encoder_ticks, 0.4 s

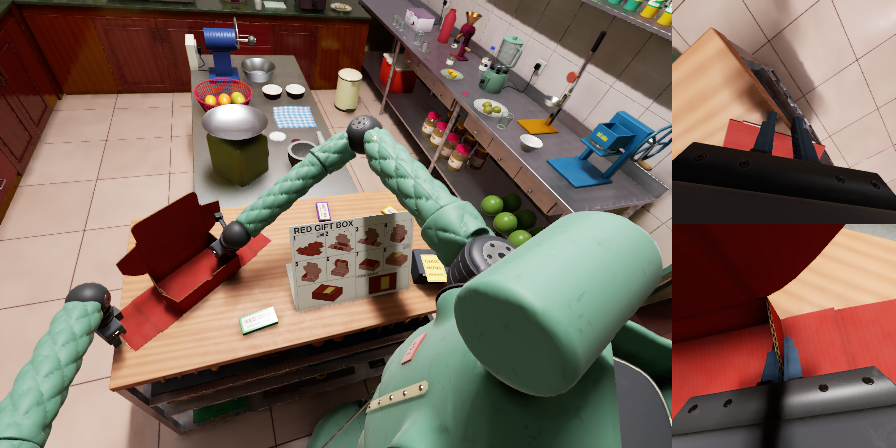R joints 90 42 -121 103 42 -56 95, 844 -231 22, 55 -9 -83, -16 -99 0, 3. L joints 80 32 -101 81 79 -76 138, 882 176 13, 2 10 -99, 100 -7 1, 22. Torso joints 744. Base. Camera 257 257 1006, 21 -63 -75, -88 -45 13
3075,2522,668,3218,2524,1414,3131,3,2954,2412,902,2965,2944,1180,3613,22,744,0,0,2048

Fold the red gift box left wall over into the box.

3063,2521,667,3218,2493,1413,3152,4,2953,2405,904,2967,2942,1176,3617,22,743,0,0,2048
